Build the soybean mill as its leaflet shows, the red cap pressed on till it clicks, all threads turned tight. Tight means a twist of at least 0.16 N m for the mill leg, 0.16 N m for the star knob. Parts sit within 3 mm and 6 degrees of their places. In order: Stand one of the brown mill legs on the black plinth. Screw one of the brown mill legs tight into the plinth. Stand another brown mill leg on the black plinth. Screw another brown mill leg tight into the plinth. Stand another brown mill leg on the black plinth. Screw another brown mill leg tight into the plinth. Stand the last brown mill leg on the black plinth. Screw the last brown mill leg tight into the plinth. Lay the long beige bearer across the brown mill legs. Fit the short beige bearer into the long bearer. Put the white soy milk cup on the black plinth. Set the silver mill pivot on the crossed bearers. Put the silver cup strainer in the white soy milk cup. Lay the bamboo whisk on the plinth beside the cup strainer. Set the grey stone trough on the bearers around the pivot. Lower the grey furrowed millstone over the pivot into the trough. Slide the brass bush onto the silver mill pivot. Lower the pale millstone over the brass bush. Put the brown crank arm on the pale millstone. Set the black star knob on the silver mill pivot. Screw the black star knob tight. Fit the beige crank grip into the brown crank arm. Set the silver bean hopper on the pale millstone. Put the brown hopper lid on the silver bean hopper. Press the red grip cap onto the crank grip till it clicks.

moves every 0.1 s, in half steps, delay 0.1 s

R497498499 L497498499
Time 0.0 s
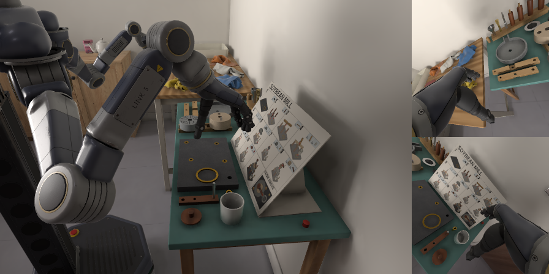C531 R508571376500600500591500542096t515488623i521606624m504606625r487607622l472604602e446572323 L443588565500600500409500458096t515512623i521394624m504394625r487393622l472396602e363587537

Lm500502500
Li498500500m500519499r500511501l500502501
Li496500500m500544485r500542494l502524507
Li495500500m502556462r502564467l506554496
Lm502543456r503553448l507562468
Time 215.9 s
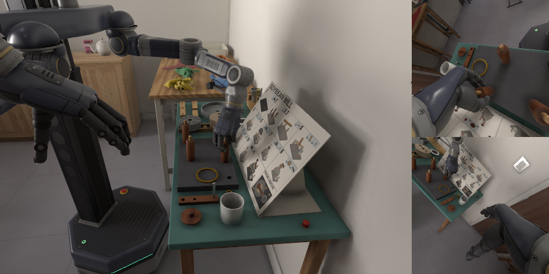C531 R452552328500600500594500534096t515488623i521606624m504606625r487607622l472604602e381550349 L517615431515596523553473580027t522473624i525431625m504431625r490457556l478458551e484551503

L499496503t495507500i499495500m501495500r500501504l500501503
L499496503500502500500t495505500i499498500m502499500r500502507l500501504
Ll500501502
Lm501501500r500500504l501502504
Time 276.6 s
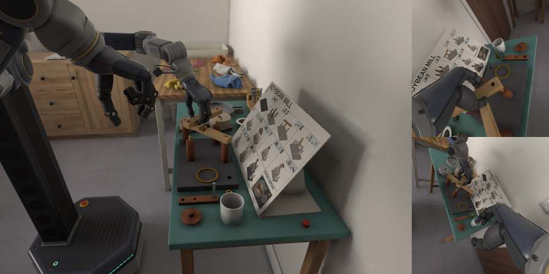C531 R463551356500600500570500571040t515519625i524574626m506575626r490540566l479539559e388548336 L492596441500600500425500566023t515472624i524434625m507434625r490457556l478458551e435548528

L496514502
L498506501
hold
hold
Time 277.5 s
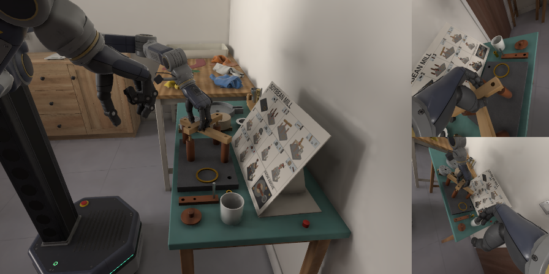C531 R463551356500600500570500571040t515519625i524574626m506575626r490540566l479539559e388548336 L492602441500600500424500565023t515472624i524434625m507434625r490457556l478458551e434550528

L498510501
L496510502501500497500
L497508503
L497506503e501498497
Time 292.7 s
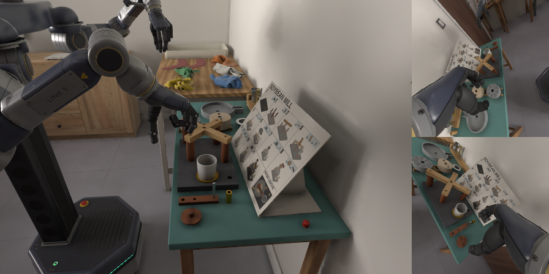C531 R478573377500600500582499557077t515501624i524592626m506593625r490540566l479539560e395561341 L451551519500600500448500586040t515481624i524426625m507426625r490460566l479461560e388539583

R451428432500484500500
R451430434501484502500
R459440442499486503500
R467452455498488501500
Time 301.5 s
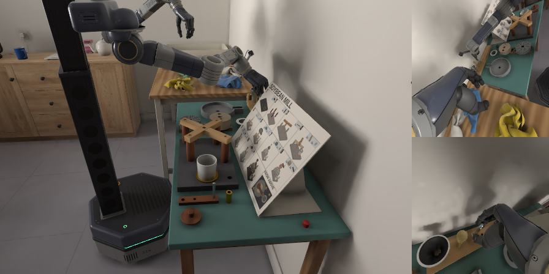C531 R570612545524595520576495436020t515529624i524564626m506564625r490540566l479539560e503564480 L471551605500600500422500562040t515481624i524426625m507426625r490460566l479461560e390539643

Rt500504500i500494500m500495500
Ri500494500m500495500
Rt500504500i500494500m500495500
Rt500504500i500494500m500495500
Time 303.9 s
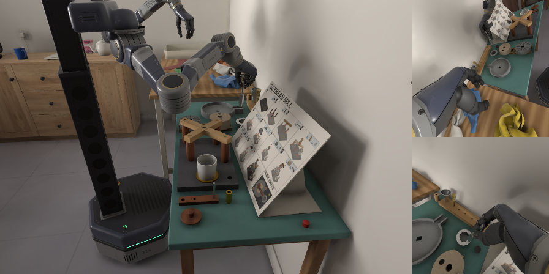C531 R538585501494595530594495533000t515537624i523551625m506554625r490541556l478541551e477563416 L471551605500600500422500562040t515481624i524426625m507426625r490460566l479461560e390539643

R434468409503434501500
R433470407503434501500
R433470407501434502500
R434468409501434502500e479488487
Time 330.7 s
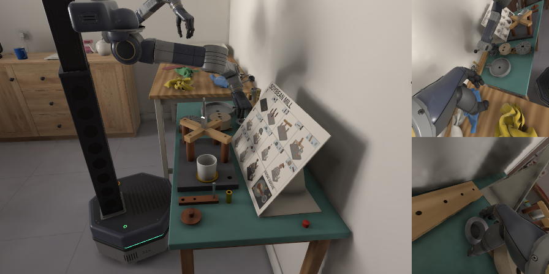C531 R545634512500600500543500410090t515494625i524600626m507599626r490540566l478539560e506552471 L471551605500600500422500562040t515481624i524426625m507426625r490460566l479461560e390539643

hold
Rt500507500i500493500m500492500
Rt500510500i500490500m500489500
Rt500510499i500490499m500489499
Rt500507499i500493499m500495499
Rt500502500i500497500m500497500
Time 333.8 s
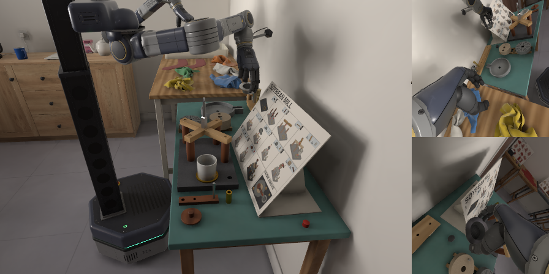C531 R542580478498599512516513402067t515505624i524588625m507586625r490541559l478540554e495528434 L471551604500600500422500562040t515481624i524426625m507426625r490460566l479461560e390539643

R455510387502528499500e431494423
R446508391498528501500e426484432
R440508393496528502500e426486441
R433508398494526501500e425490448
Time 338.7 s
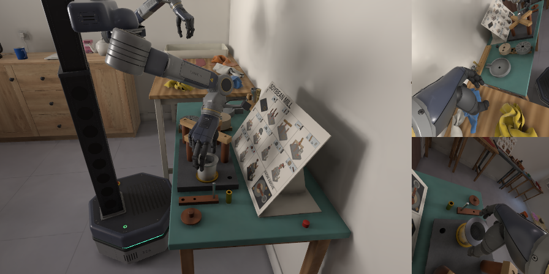C531 R500616410498600500455499411087t515496624i523598625m507597625r490541564l478540558e453531401 L471551604500600500422500562040t515481624i524426625m507426625r490460566l479461560e390539643

Rr500499501l501500501
R499498503
Rr500499501l500499501
R498500501
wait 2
R497488499
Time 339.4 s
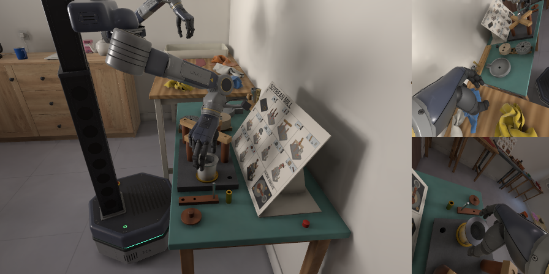C531 R500616410498600500455499411087t515496624i523598625m507597625r490540566l478539559e453532401 L471551604500600500422500562040t515481624i524426625m507426625r490460566l479461560e390539643

R498476501e496480502
R498476501
R498482501
hold
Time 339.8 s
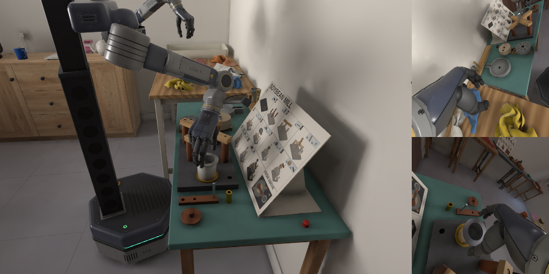C531 R500613410498600500455499411087t515496624i523598625m507597625r490540566l478539559e452529401 L471551604500600500422500562040t515481624i524426625m507426625r490460566l479461560e390539643

hold
hold
R499478503500498500500t500510500i500491500m500491500
R501454508500496500500t500514500i500487500m500488500e496464506
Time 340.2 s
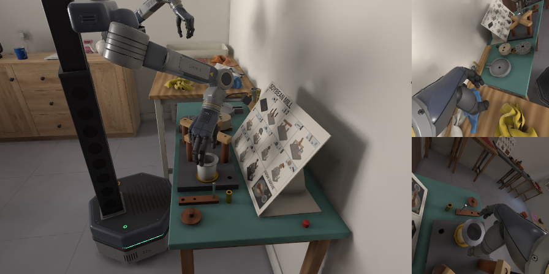C531 R500612410498600500455499411087t515496624i523598625m507597625r490540566l478539559e452528401 L471551604500600500422500562040t515481624i524426625m507426625r490460566l479461560e390539643

R509434525499488498500t500513500i500488500m500488500e500464509
R520424546498476496500t500513500i500488500m500488500e502486504
R531428571498464495500t500512500i500488500m500488500e519504505
R540438592497454493500t500511500i500488500m500489500e539508509
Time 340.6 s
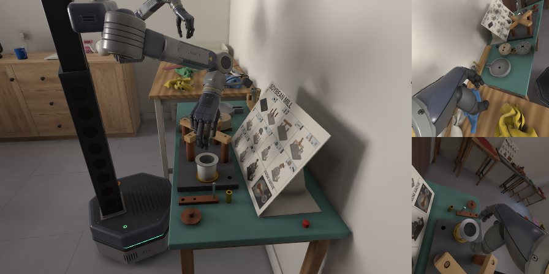C531 R503599416499600500464499407059t515510624i523584625m507584625r490540566l478539559e451523402 L471551604500600500422500562040t515481624i524426625m507426625r490460566l479461560e390539643

R546452604496448491500t501509499i500496499m500496499r500500499e556504517
R548464610497446488500t500499500i500498500m500498500r500501500e566508526
R549472612500444489500t500499500i500499500m500499500l501500500e567508529
R549474612501444488500t501514497i499491499m499491498r500500498l501500499e567512534
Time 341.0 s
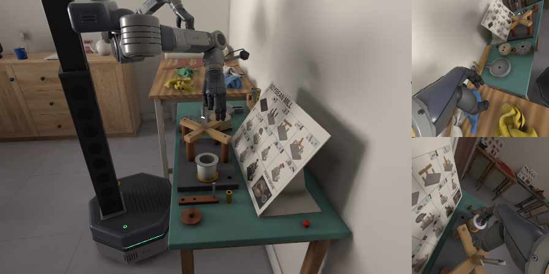C531 R513587438507600498501498400038t515521624i523574625m507575625r490540566l478539559e463524406 L471551605500600500422500562040t515481624i524426625m507426625r490460566l479461560e390539643

R550474609501444488500t500502500i500498500m500498500r500499500l501500500e564514535
R548476610502446490500t501509498i500496499m500496499r500500499e560512537
R548474610504450489500t499494502i501504501m500503502r500500501l500500501e559520540
R550474609504454489500m500502501e557514545
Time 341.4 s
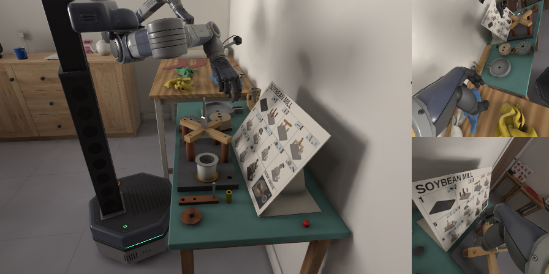C531 R525582463514599503542497410029t516526623i523570625m506570624r490540565l479539559e477526414 L471551605500600500422500562040t515481624i524426625m507426625r490460566l479461560e390539643

R550474609505458491500e556510552
R550474609506464493500e555508561
R549474607504470494500t500499500e556512567
R551474606504474494500
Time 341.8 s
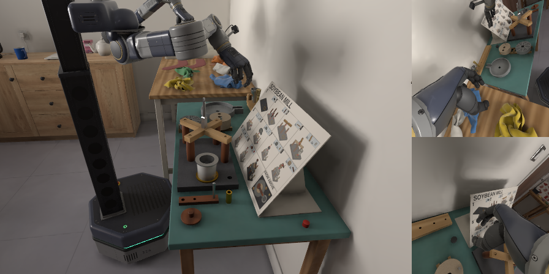C531 R536576487517598511569496427035t515522625i524572625m506572625r490540566l479539560e489528426 L471551605500600500422500562040t515481624i524426625m507426625r490460566l479461560e390539643

R552474608505478496500e545490577
R550474609503482497500e540480585
R550472609503484497500e535486590
R550474609503486497500e529494592
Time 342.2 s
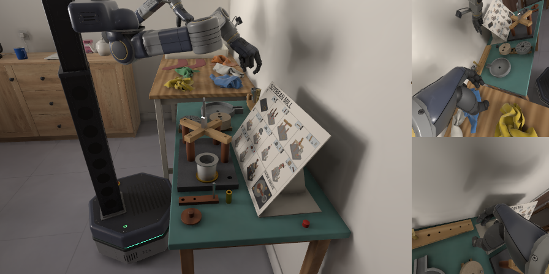C531 R548571512517597516580495440035t515522624i524572625m506572625r490540566l479539560e500527444 L471551605500600500422500562040t515481624i524426625m507426625r490460566l479461560e390539643

R552482608503486497500e524498601
R552492608503486497500e520516600
R549520603503486497500e515532594
R545552592503488497500e508540584
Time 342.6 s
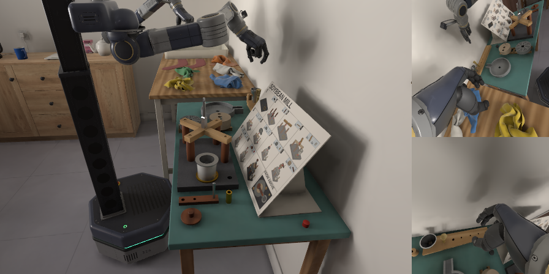C531 R560567537517597519586495450035t515522624i524572625m506572625r490540566l479539560e505528465 L471551605500600500422500562040t515481624i524426625m507426625r490460566l479461560e390539643

R535582570503492497500e504546568
R524602549504494498500e502554549
R515602529e500556530
R509592511e498550521
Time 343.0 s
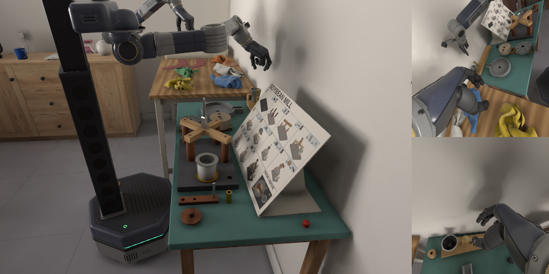C531 R567584554515596522590495457035t515522624i524572625m506572625r490540566l479539560e506537481 L471551605500600500422500562040t515481624i524426625m507426625r490460566l479461560e390539643

R503574501501500497500e499542512
R499556498e499530507
R499540498e499518507
R499524498e499516507
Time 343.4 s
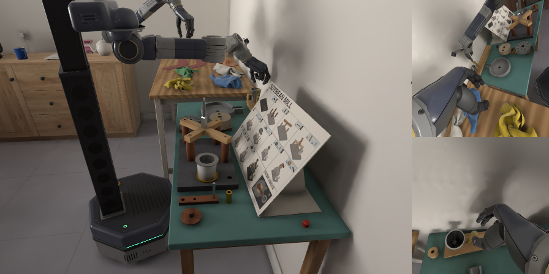C531 R569601557516596522590495457035t515522624i524572625m506572625r490540566l479539560e506546483 L471551605500600500422500562040t515481624i524426625m507426625r490460566l479461560e390539643

R498514496e498510501
hold
R498500496
hold
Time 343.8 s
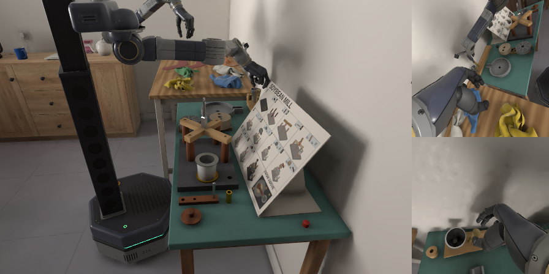C531 R569605557516596522590494457035t515522624i524572625m506572625r490540566l479539560e506548483 L471551605500600500422500562040t515481624i524426625m507426625r490460566l479461560e390539643

R499500498
hold
R499500498
R499510498
R498526496
R498542496
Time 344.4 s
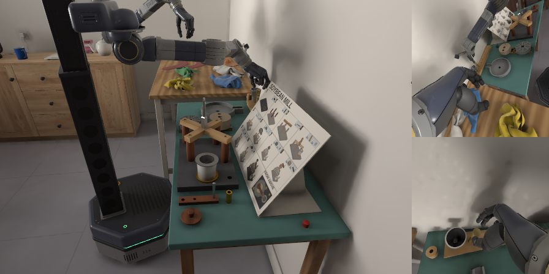C531 R569607557516596523590495457035t515522624i524572625m506572625r490540566l479539560e506548484 L471551605500600500422500562040t515481624i524426625m507426625r490460566l479461560e390539643

R499552498
R497554499
R497548497
R499536498e495512509
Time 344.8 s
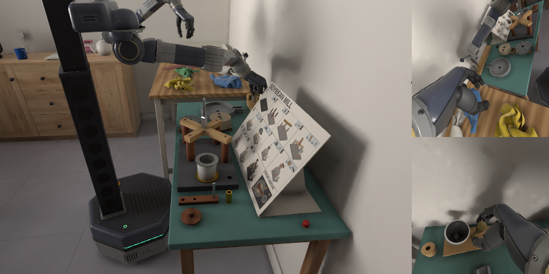C531 R569618557516596522590495457035t515522624i524572625m506572625r490540566l479539560e505555485 L471551605500600500422500562040t515481624i524426625m507426625r490460566l479461560e390539643

R499524498
R499512498
R498506496
hold
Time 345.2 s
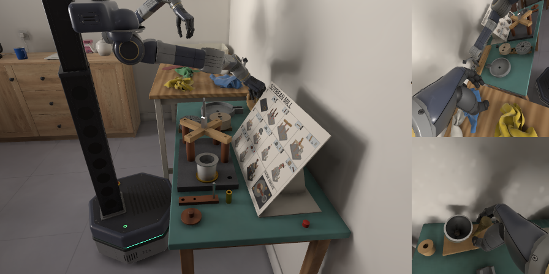C531 R569623557516596522590495457035t515522624i524572625m506572625r490540566l479539560e504557486 L471551605500600500422500562040t515481624i524426625m507426625r490460566l479461560e390539643

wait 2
R497498499
Rt500505500i500495500m500496500
Rm500495500
Rt500505500i500494500m500495500
Rt500505500i500494500m500495500
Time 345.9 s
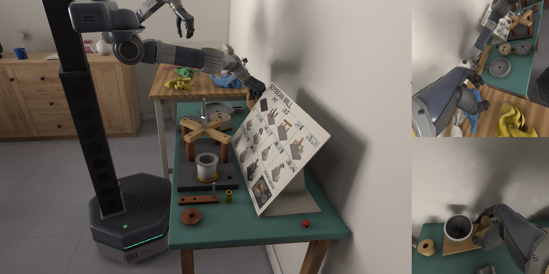C531 R569623557516596522590495457029t515525624i524569626m506569625r490540566l479539560e504557486 L471551605500600500422500562040t515481624i524426625m507426625r490460566l479461560e390539643

Rt500504500i500495500m500495500
Rt500504500i500494500m500495500
Rt500504500i500494500m500495500
Rt500504500i500494500m500495500
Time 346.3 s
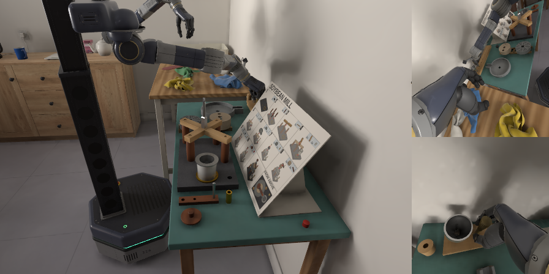C531 R569623557516596522590495457018t515530624i524562626m506563625r490540566l479539560e504557486 L471551605500600500422500562040t515481624i524426625m507426625r490460566l479461560e390539643

Rt500505500i500495500m500495500
Rt500505500m500495500
Rt500503500m500499500
Rt500506498i499497499m500497498r500500499l500500499
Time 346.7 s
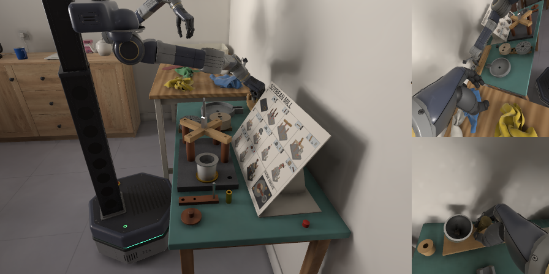C531 R569623557516596522590495457008t515534625i524556626m506558626r490540566l479539560e504557486 L471551605500600500422500562040t515481624i524426625m507426625r490460566l479461560e390539643

Rt501512495i499494497m500494496r500500497l500500497
Rt501516494i498492497m499492496l501500497
R499496498t501510496i499495498m499494497r500500497
R499478498t501510497m500494498r500500497l501501498
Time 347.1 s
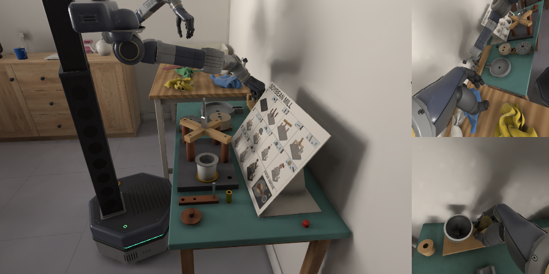C531 R569623557516596522590495457005t515536624i524554625m506558625r490540564l479539557e504557486 L471551605500600500422500562040t515481624i524426625m507426625r490460566l479461560e390539643

R499454498l501501498
R498430496r500500497l500500498
R496410495m499493497r500500497l500500498e508456488
R495392489500498500500e508444479
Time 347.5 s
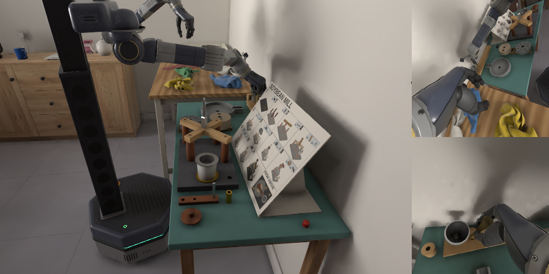C531 R569616557517596522590494457005t515536624i524554625m507558625r490540561l479540555e505553484 L471551605500600500422500562040t515481624i524426625m507426625r490460566l479461560e390539643

R494384481500496500500t500511497r500501497l500501498e508444473
R490384472500492500500l500501498
R487388460500490500500t501513496i499495499m500492497e502446451
R481400441501486502500t501515495i499494498m500491496r500501499l500501499e497446429
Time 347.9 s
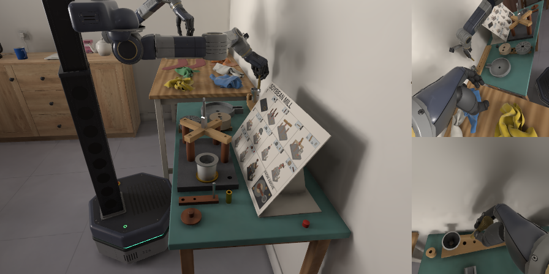C531 R568590553516596523592494460005t515536624i524554625m506558625r490541558l478541552e507541477 L471551605500600500422500562040t515481624i524426625m507426625r490460566l479461560e390539643

R475414424501482502500l500501499
R471440404500476500500t501516494i498493497m500490495r500501499
R465468391500472500500i498494498r499501499
R462492383500472500500e456508369
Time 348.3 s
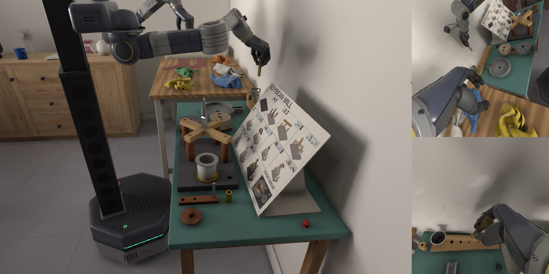C531 R562571537513596525596494473004t515536624i524553625m506558625r490542557l478542551e505532456 L471551605500600500422500562040t515481624i524426625m507426625r490460566l479461560e390539643

R462506383501472502500e441518371
R463512385501470502500e429530378
R463514385501470502500e420538391
R461512386501472502500t500513496i499496498m499491496r500501500e408536400
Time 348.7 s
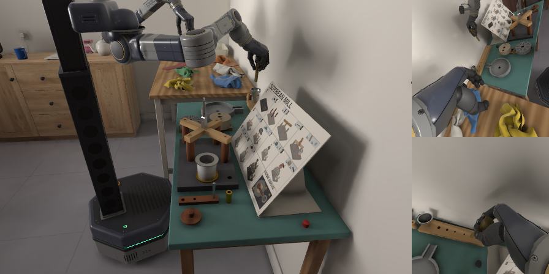C531 R554571512507596527600494494004t515536624i523553625m506558625r489542556l478542551e492536427 L471551605500600500422500562040t515481624i524426625m507426625r490460566l479461560e390539643

R460512384500472500500t500512496
R463510385500472500500
R463512385498470501500t501514496
R461512386498470501500t500512496i499497499e411542461
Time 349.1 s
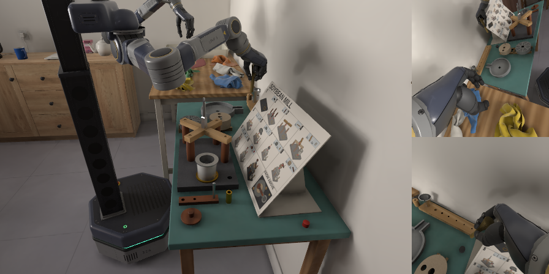C531 R546574486501596528599494516004t515536624i524553625m505557625r490543556l478542551e470545408 L471551604500600500422500562040t515481624i524426625m507426625r490460566l479461560e390539643

R462512388500472500500t500513496i499496499e418540473
R464512387500472500500t500511496e429540483
R463512385498470501500t500513495e443532490
R461512386498470501500t500514495i499495498m500490496e456524495
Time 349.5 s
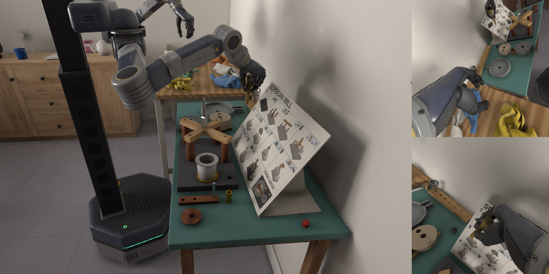C531 R538577461495596528593494536004t515536624i524553625m505557625r490543556l478542551e451555401 L471551604500600500422500562040t515481624i524426625m507426625r490460566l479461560e390539643

R462512388498470501500t500515495e466518497
R462514388498470501500m500490495e482510499
R463520390498470501500e488502499
R464536393500472500500e496504500
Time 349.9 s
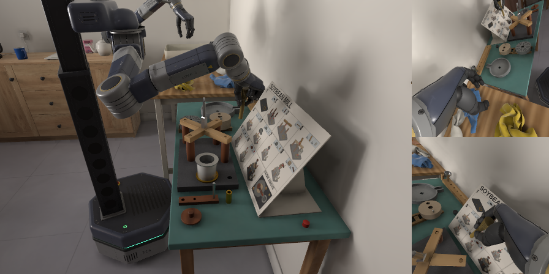C531 R529580436489596526583494556004t515536624i524553625m506557626r490543556l478542551e443559400 L471551604500600500422500562040t515481624i524426625m507426625r490460566l479461560e390539643

R466552402498474501500e501506502
R470574417498478501500e507516506
R478590435498484501500e510524509
R486592458498488501500e511528510
